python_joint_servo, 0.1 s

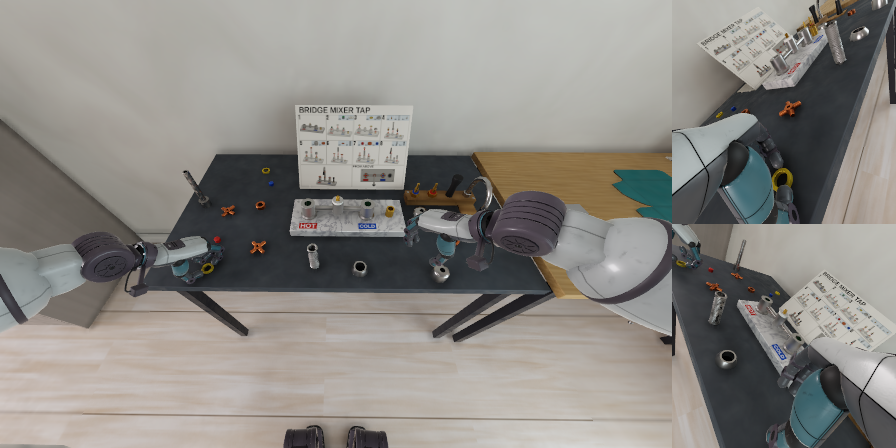R joints 55 73 -46 137 52 -57 29, 524 -226 898, 1 0 -100, 83 55 1, 56, tips 22 20 153, 34 96 154, 9 96 154. L joints 21 86 -29 120 69 -25 -1, 518 399 783, 2 -1 -100, -81 59 -3, 15, tips 24 -33 134, 25 -83 136, 8 -54 92. Torso joints 456. Base. Head 1 52. Camera 204 1 1407, 62 1 -78, 2 -100 0
right.servo_j([0.959, 1.274, -0.799, 2.387, 0.902, -0.991, 0.499])
right.gripper.move(0.056)
right.move_thumb(0.022, 0.020, 0.153)
right.move_index(0.034, 0.096, 0.154)
right.move_middle(0.009, 0.096, 0.154)
left.servo_j([0.365, 1.509, -0.499, 2.091, 1.212, -0.437, -0.023])
left.gripper.move(0.015)
left.move_thumb(0.024, -0.033, 0.134)
left.move_index(0.025, -0.083, 0.136)
left.move_middle(0.008, -0.054, 0.092)
torso.move(0.456)
base.move(0.000, 0.000, 0.000)
head.move(0.017, 0.901)

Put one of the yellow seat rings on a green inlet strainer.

right.gripper.move(0.055)
right.move_thumb(0.022, 0.020, 0.154)
right.move_middle(0.009, 0.097, 0.155)
left.gripper.move(0.011)
left.move_thumb(0.024, -0.034, 0.133)
left.move_index(0.026, -0.077, 0.136)
left.move_middle(0.008, -0.054, 0.093)
